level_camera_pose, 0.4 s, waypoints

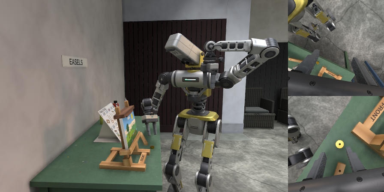R 49 423 1202, 14 92 -37, -74 -16 -65, 48. L 363 95 1071, 3 100 10, 15 9 -98, 78. Base. Camera 1198, 0 14 99, 100 1 0
R512606550514592463426484435048 L591524518503600510515509402078 B500500500

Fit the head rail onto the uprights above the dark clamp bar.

R513605551515594469410499456048
